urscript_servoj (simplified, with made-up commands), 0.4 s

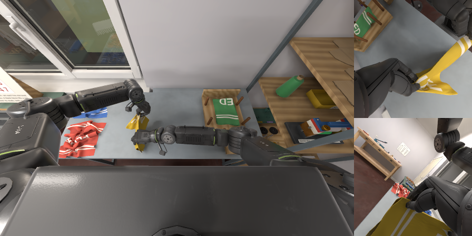R joints 37 12 -90 91 71 -11 -35, 291 213 165, 0 57 -82, 0 82 57, 0, tips 12 29 105, 20 41 105, 5 40 106, -8 36 47, -19 35 43. L joints 62 44 -88 96 69 -73 -36, 456 213 166, 0 57 -82, 0 82 57, 0, tips 14 -30 104, 20 -42 105, 5 -44 105, -8 -36 47, -18 -35 43. Torso joints 850. Base. Head 0 62. Camera 118 1 761, 47 0 -88, 0 -100 0
right: servoj([0.6382, 0.2175, -1.5780, 1.5937, 1.2398, -0.1851, -0.6174])
right: rq_move(255)
right: set_thumb([0.012, 0.029, 0.105])
right: set_index([0.020, 0.041, 0.105])
right: set_middle([0.005, 0.040, 0.106])
right: set_ring([-0.008, 0.036, 0.047])
right: set_little([-0.019, 0.035, 0.043])
left: servoj([1.0770, 0.7664, -1.5414, 1.6685, 1.1991, -1.2672, -0.6299])
left: rq_move(254)
left: set_thumb([0.014, -0.030, 0.104])
left: set_index([0.020, -0.042, 0.105])
left: set_middle([0.005, -0.044, 0.105])
left: set_ring([-0.008, -0.036, 0.047])
left: set_little([-0.018, -0.035, 0.043])
set_torso([0.850])
set_base([0.000, 0.000, 0.0000])
set_head([0.0005, 1.0806])

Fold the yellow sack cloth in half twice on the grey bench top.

right: servoj([0.9115, 0.2137, -1.9874, 1.5651, 1.3380, 0.2072, -0.4544])
right: set_thumb([0.015, 0.051, 0.096])
right: set_index([0.017, 0.032, 0.101])
right: set_middle([0.004, 0.029, 0.100])
right: set_little([-0.018, 0.035, 0.043])
left: servoj([1.1001, 0.6590, -1.6386, 1.6022, 1.1658, -1.2463, -0.5485])
left: rq_move(255)
left: set_thumb([0.014, -0.045, 0.097])
left: set_index([0.017, -0.033, 0.101])
left: set_middle([0.004, -0.036, 0.101])
set_base([0.000, 0.000, 0.0001])
